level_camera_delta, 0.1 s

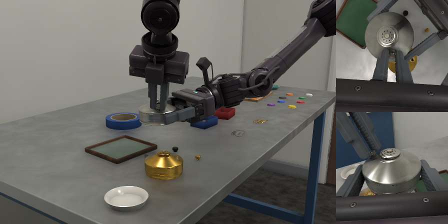R -21 216 806, -84 14 -52, -52 1 85, 84. L -20 181 769, -3 91 41, 97 13 -21, 11. Camera 1184, 0 25 97, 100 0 0

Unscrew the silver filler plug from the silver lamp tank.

R500500500500500500490 L501500500502456480489
